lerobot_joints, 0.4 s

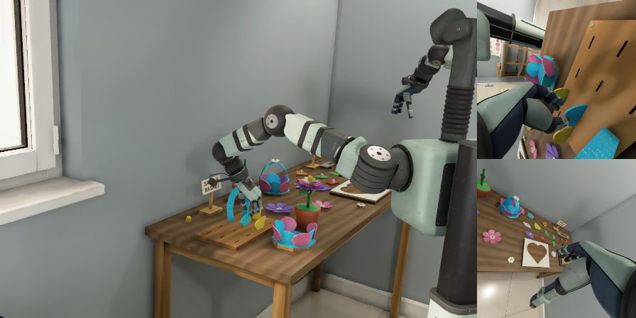R joints 153 25 55 88 68 -24 -30, 535 -171 391, 0 0 -100, 100 0 0, 81, tips 13 -10 103, 18 89 104, 3 90 105, -11 90 102. L joints 116 32 -20 62 -61 -63 -136, 499 391 74, 41 -17 -90, 75 62 23, 19, tips 12 -23 104, 20 -55 105, 5 -55 105, -8 -34 55. Torso joints 695. Base. Camera -1032 910 653, 93 -29 -24, -28 -96 5
{"right_j1.pos": 152.7, "right_j2.pos": 25.4, "right_j3.pos": 55.2, "right_j4.pos": 88.1, "right_j5.pos": 67.7, "right_j6.pos": -23.7, "right_j7.pos": -29.7, "right_grip.pos": 100, "right_thumb_x.pos": 12.5, "right_thumb_y.pos": -10.3, "right_thumb_z.pos": 103.3, "right_index_x.pos": 17.8, "right_index_y.pos": 89.0, "right_index_z.pos": 104.3, "right_middle_x.pos": 3.3, "right_middle_y.pos": 89.6, "right_middle_z.pos": 105.3, "right_ring_x.pos": -10.6, "right_ring_y.pos": 89.9, "right_ring_z.pos": 102.2, "left_j1.pos": 115.9, "left_j2.pos": 32.4, "left_j3.pos": -20.0, "left_j4.pos": 61.8, "left_j5.pos": -61.1, "left_j6.pos": -62.7, "left_j7.pos": -136.1, "left_grip.pos": 24, "left_thumb_x.pos": 12.2, "left_thumb_y.pos": -23.0, "left_thumb_z.pos": 104.2, "left_index_x.pos": 19.7, "left_index_y.pos": -55.1, "left_index_z.pos": 105.2, "left_middle_x.pos": 5.0, "left_middle_y.pos": -55.1, "left_middle_z.pos": 104.9, "left_ring_x.pos": -8.4, "left_ring_y.pos": -34.0, "left_ring_z.pos": 55.3, "t1.pos": 694.7, "forward.pos": 0.0, "left.pos": 0.0, "turn_left.pos": 0.0}

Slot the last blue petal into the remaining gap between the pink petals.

{"right_j1.pos": 152.7, "right_j2.pos": 25.4, "right_j3.pos": 55.2, "right_j4.pos": 88.1, "right_j5.pos": 67.7, "right_j6.pos": -23.7, "right_j7.pos": -29.7, "right_grip.pos": 100, "right_thumb_x.pos": 12.5, "right_thumb_y.pos": -10.3, "right_thumb_z.pos": 103.3, "right_index_x.pos": 17.8, "right_index_y.pos": 89.0, "right_index_z.pos": 104.3, "right_middle_x.pos": 3.3, "right_middle_y.pos": 89.6, "right_middle_z.pos": 105.3, "right_ring_x.pos": -10.6, "right_ring_y.pos": 89.9, "right_ring_z.pos": 102.2, "left_j1.pos": 112.2, "left_j2.pos": 32.5, "left_j3.pos": -17.6, "left_j4.pos": 59.0, "left_j5.pos": -60.0, "left_j6.pos": -61.8, "left_j7.pos": -136.5, "left_grip.pos": 8, "left_thumb_x.pos": 12.2, "left_thumb_y.pos": -29.7, "left_thumb_z.pos": 104.2, "left_index_x.pos": 19.8, "left_index_y.pos": -46.9, "left_index_z.pos": 105.3, "left_middle_x.pos": 5.0, "left_middle_y.pos": -48.3, "left_middle_z.pos": 105.0, "left_ring_x.pos": -8.4, "left_ring_y.pos": -34.0, "left_ring_z.pos": 55.4, "t1.pos": 694.7, "forward.pos": -0.1, "left.pos": -0.1, "turn_left.pos": 0.0}
